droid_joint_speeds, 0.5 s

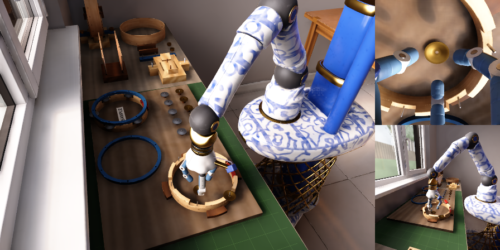R joints -28 32 0 103 -1 45 13, 468 219 65, 0 0 -100, 96 28 0, 46, tips 0 -34 147, 26 15 146, -26 15 146. Torso joints 443. Base. Camera 667 697 758, -23 -71 -67, -95 30 1

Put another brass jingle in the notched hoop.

[0.06, 0.11, 0.07, 0.02, -0.05, -0.13, -0.24, 0.67, 0.000, 0.006, -0.001, 0.000, 0.000, 0.000, 0.000, 0.000, 0.000, 0.000, 0.000, 0.000, 0.000]
